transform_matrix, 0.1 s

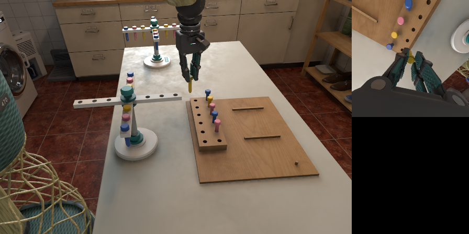R 738 153 165, 1 0 -100, -98 -21 -1, 17. Base. Camera 624 -602 573, 6 78 -62, 99 -10 -2
matrix: 0.206 -0.978 0.012 0.738 -0.978 -0.206 0.002 0.153 0.000 -0.013 -1.000 0.165; gripper: 0.017
base: 0.000 0.000 0.000

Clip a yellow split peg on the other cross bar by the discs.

matrix: 0.357 -0.934 0.004 0.726 -0.934 -0.357 -0.002 0.139 0.004 -0.003 -1.000 0.179; gripper: 0.000
